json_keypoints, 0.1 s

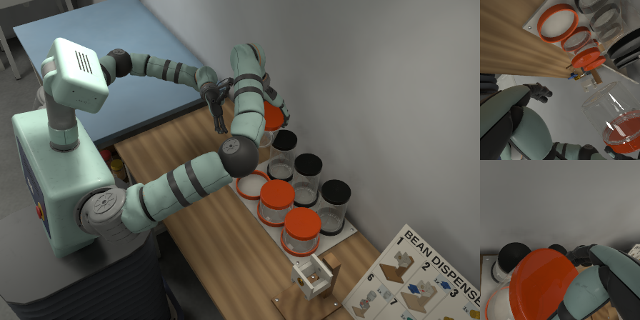R 585 -115 315, -14 20 -97, 64 -73 -24, 81, tips 12 -18 100, 19 95 100, 4 94 104. L 543 28 251, 1 -83 56, 44 51 74, 81, tips 13 28 92, 18 -106 93, 4 -106 94. Base. Camera 7 -872 1173, 37 57 -74, 84 -54 0
{"right": {"points": [601.0, -139.6, 431.8, 552.2, -78.9, 327.5, 617.0, -152.0, 303.2], "thumb": [12.1, -18.0, 99.7], "index": [18.5, 95.2, 100.3], "middle": [3.9, 93.8, 104.1]}, "left": {"points": [541.9, 126.9, 183.8, 565.2, 53.4, 288.7, 521.3, 2.0, 214.1], "thumb": [12.8, 28.2, 92.4], "index": [17.6, -105.9, 92.7], "middle": [3.6, -106.4, 94.1]}, "base": [0.0, 0.0, 0.000]}

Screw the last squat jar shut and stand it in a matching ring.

{"right": {"points": [585.9, -130.8, 409.6, 536.6, -79.3, 300.8, 610.2, -145.5, 282.7], "thumb": [12.1, 15.0, 104.7], "index": [16.6, 59.5, 105.1], "middle": [5.1, 69.7, 105.1]}, "left": {"points": [528.2, 201.3, 232.0, 561.5, 101.6, 308.6, 507.3, 73.0, 228.8], "thumb": [12.3, 28.4, 92.4], "index": [17.7, -106.7, 92.9], "middle": [3.6, -106.3, 94.1]}, "base": [0.0, -0.1, 0.000]}
